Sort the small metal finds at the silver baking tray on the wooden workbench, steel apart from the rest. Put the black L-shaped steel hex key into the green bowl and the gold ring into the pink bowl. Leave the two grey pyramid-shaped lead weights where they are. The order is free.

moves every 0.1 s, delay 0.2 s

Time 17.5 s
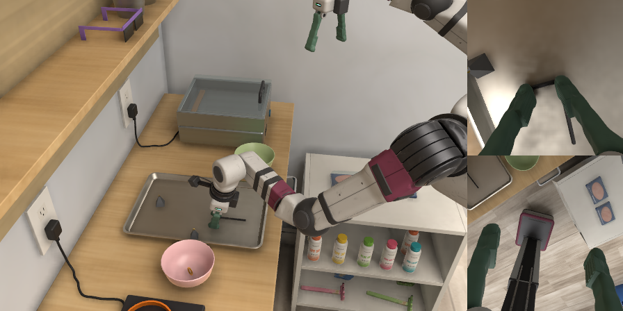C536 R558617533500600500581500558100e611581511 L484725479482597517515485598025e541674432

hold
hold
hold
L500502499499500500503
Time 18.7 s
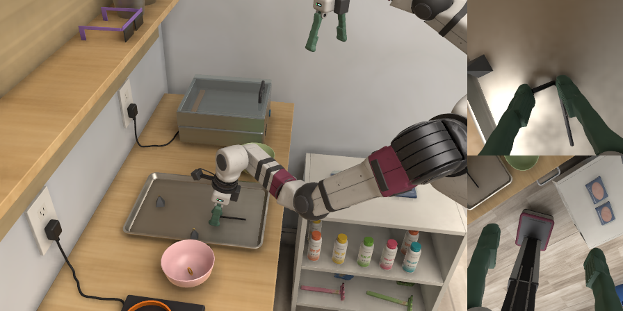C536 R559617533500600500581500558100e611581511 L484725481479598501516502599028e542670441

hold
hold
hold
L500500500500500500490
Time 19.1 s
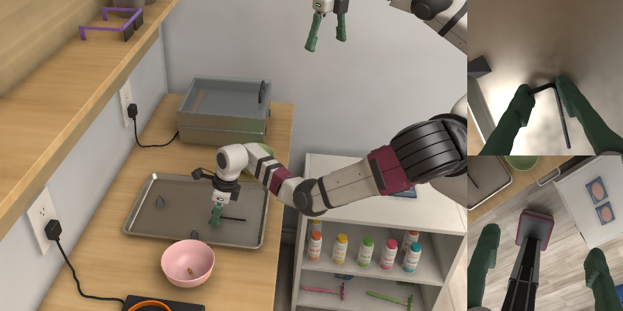C536 R558617533500600500581500558100e611581511 L484726481479598500516503599028e542670442

L500500500500500500472
hold
hold
hold
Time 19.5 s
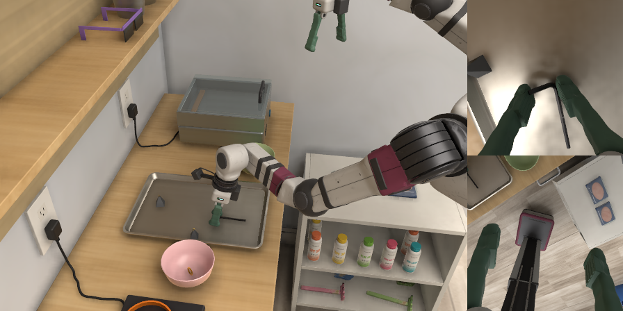C536 R558617533500600500581500558100e611581511 L484726481479598500516504599028e542670441

hold
hold
hold
hold
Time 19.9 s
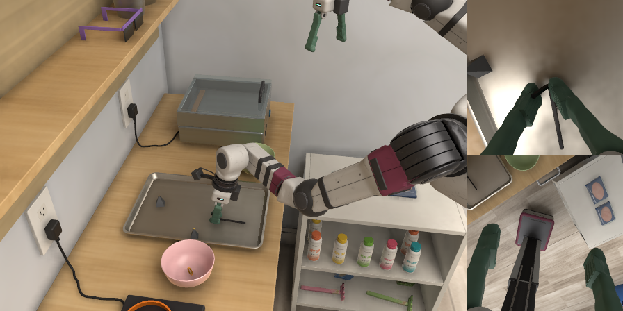C536 R558617533500600500581500558100e611581511 L484726481479598500516503599004e542670441

hold
L500498500
L500493500
L500486500
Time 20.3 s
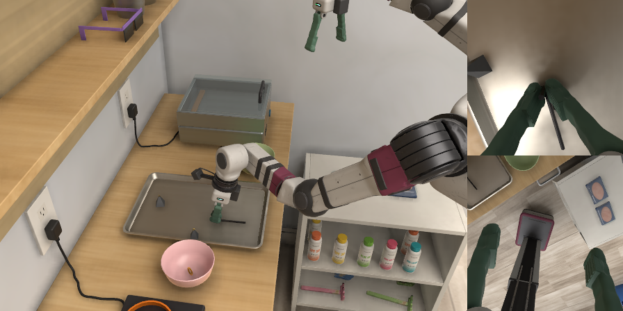C536 R558617533500600500581500558100e611581511 L484726481479598500516504599003e542670441

L501475499
L500468499
L500479500
L500493500
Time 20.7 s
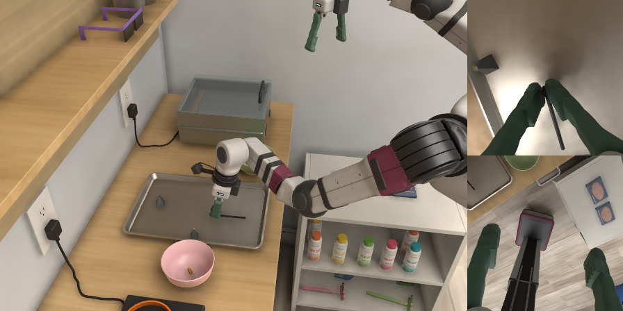C536 R558617533500600500581500558100e611581511 L484715481479598500516503599003e541670440

L500499500
hold
L500499502
L502498512503499501500
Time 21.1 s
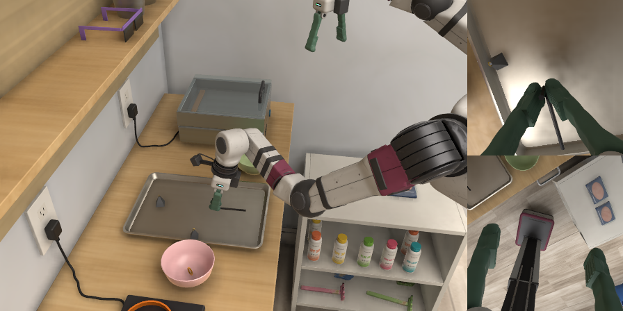C536 R558617533500600500581500558100e611581511 L484714481479598500516504599003e540669440

L504496524506498503500
L505494536508499505500
L507492544510499505500
L509490546511499505500
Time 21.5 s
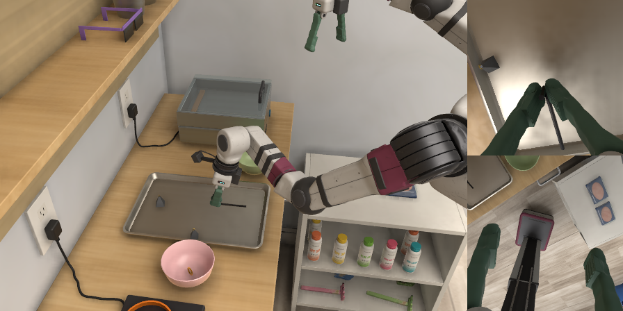C536 R558617533500600500581500558100e611581511 L485712490475597507514496599003e542668445

L511489545511500505500
L513489544511500505500
L514489544511500505500
L515489543511501504500
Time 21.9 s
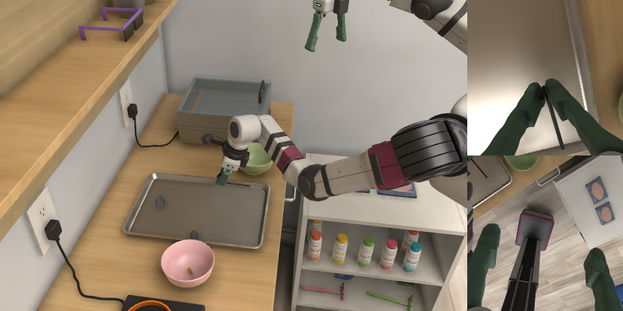C536 R558617533500600500581500558100e611581511 L490708511468592522514481597003e548666454

L517489543511502504500
L519491542511502504500
L520494540511502504500
L519496534509502503500
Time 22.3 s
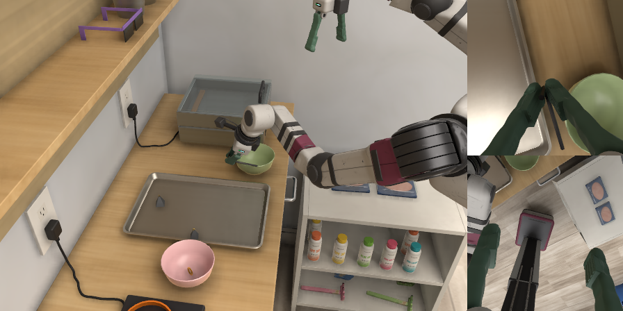C536 R558617533500600500581500558100e611581511 L497703530463585537517467593003e554663461

L516498525507502502500
L508499514
L502500504502501500500
hold
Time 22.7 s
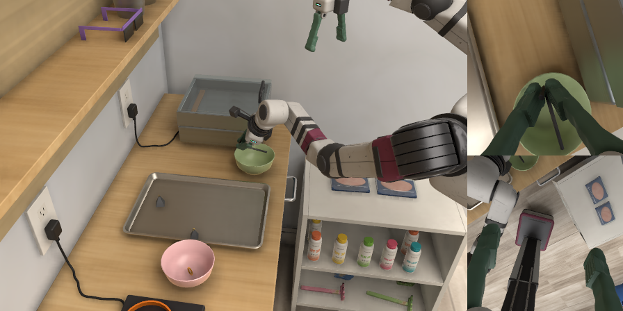C536 R558617533500600500581500558100e611581511 L504702541462580546521459589003e559661466

hold
hold
hold
L501508501
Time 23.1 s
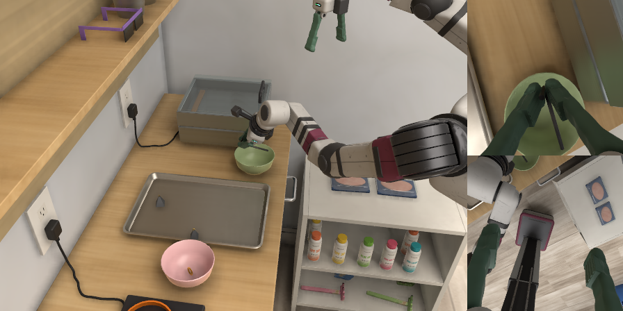C536 R558617533500600500581500558100e611581511 L504702541462580547521457588003e559662465

L501518502
L501525502
L501527502
L501522502
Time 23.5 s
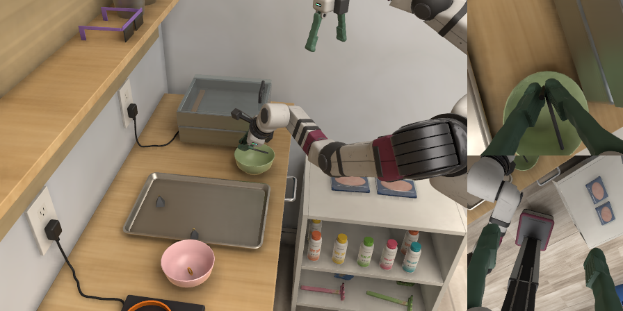C536 R558617533500600500581500558100e611581511 L504708542462580547521458588003e559661466

L501515501
L501508500
hold
hold
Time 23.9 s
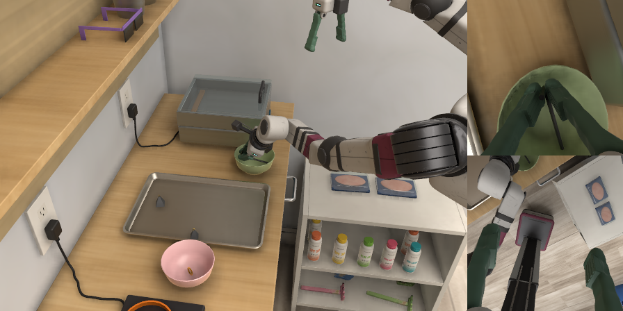C536 R558617533500600500581500558100e611581511 L504717543462580547521458588003e559658468

L500499499500500500512
hold
L500500500
hold
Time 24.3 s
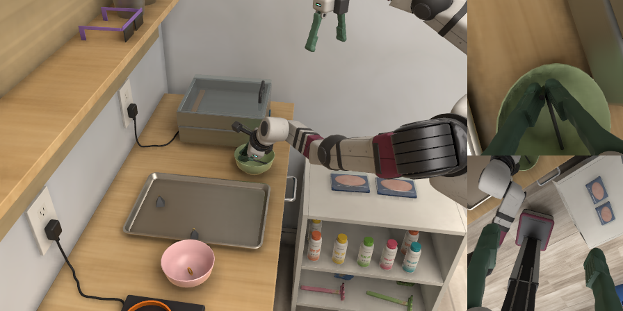C536 R558617533500600500581500558100e611581511 L504717543462579547521458588003e559658468

hold
hold
L500499500
L500494500
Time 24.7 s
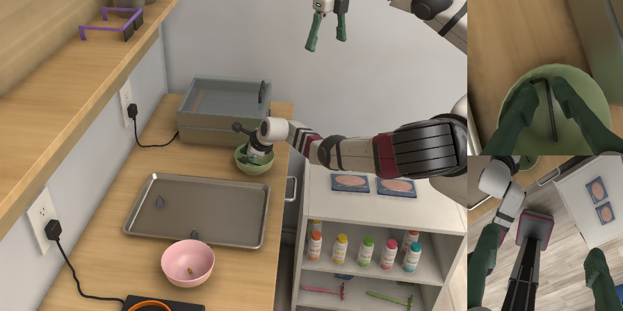C536 R558617533500600500581500558100e611581511 L504717543462580547521458588018e559658468

L501488499
L503480497
L503473496
L503464496
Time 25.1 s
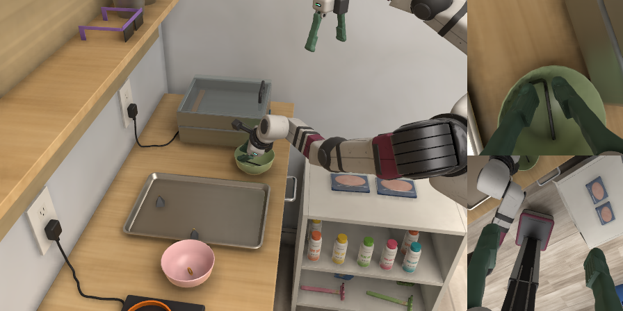C536 R558617533500600500581500558100e611581511 L505711542462579547521457588018e560661466

L503458496
L503463495
L503472495
L502485497
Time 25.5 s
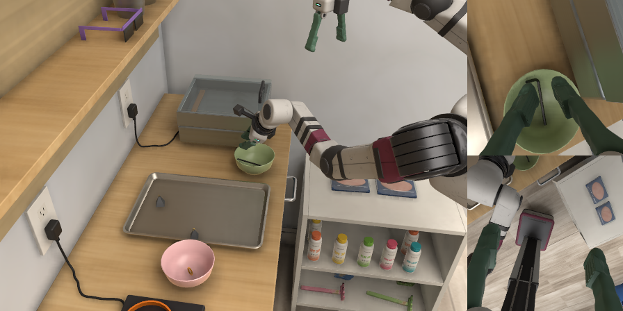C536 R558617533500600500581500558100e611581511 L506695540462579548521457588018e560663464

hold
L500500500
hold
hold
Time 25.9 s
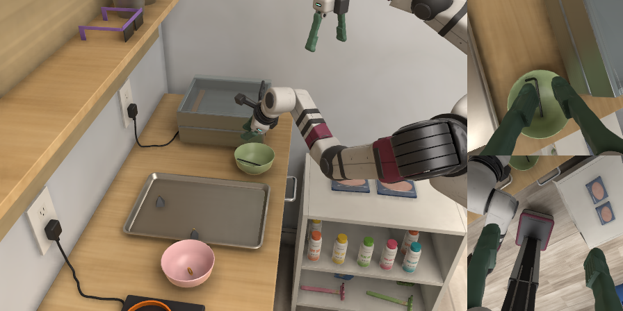C536 R558617533500600500581500558100e611581511 L507691539462580547521458588018e560663464

hold
hold
hold
hold
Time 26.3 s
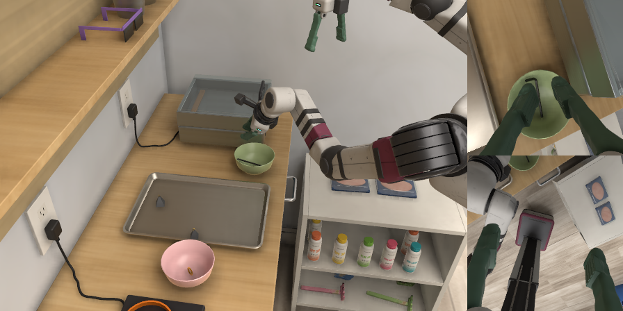C536 R558617533500600500581500558100e611581511 L506691539462580547521458588018e560663464

hold
hold
hold
hold
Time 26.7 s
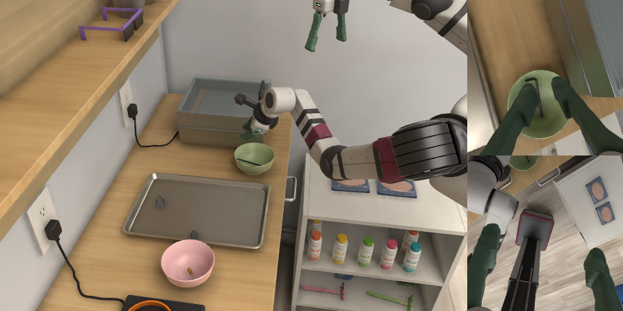C536 R558617533500600500581500558100e611581511 L507691539462580547521458588018e560663464

done
